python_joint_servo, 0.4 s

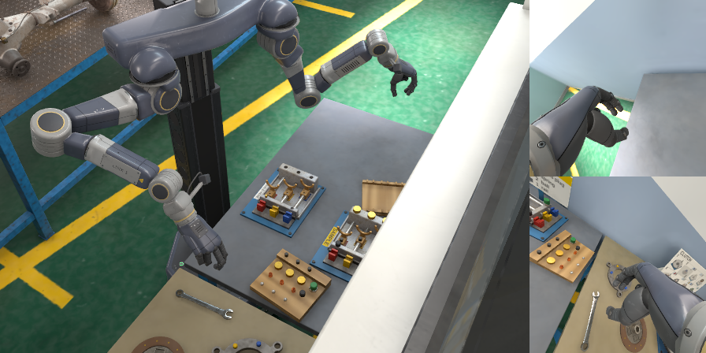R joints 83 94 -110 113 66 -37 32, 440 -313 210, 0 0 -100, 98 19 -1, 41, tips 15 19 124, 24 74 125, 6 75 125, -10 40 66, -22 39 60. L joints 89 30 -32 105 8 -94 16, 285 601 221, 0 0 -100, -38 -92 0, 32, tips 15 -23 124, 23 -70 125, 6 -70 125, -10 -40 66, -22 -39 59. Torso joints 621. Base. Camera 1199 -712 1358, -56 43 -71, 62 78 -2
right.servo_j([1.450, 1.638, -1.920, 1.979, 1.147, -0.639, 0.558])
right.gripper.move(0.041)
right.move_thumb(0.015, 0.019, 0.124)
right.move_index(0.024, 0.074, 0.125)
right.move_middle(0.006, 0.075, 0.125)
right.move_ring(-0.010, 0.040, 0.066)
right.move_little(-0.022, 0.039, 0.060)
left.servo_j([1.548, 0.521, -0.556, 1.839, 0.137, -1.644, 0.271])
left.gripper.move(0.032)
left.move_thumb(0.015, -0.023, 0.124)
left.move_index(0.023, -0.070, 0.125)
left.move_middle(0.006, -0.070, 0.125)
left.move_ring(-0.010, -0.040, 0.066)
left.move_little(-0.022, -0.039, 0.059)
torso.move(0.621)
base.move(0.000, 0.000, 0.000)

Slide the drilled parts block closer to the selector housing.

right.servo_j([1.215, 1.569, -1.948, 1.832, 1.597, -0.567, -0.202])
right.move_ring(-0.010, 0.040, 0.065)
right.move_little(-0.021, 0.039, 0.060)
left.servo_j([1.549, 0.521, -0.556, 1.840, 0.138, -1.645, 0.270])
left.gripper.move(0.033)
left.move_index(0.023, -0.071, 0.125)
left.move_middle(0.006, -0.070, 0.126)
left.move_little(-0.021, -0.039, 0.059)
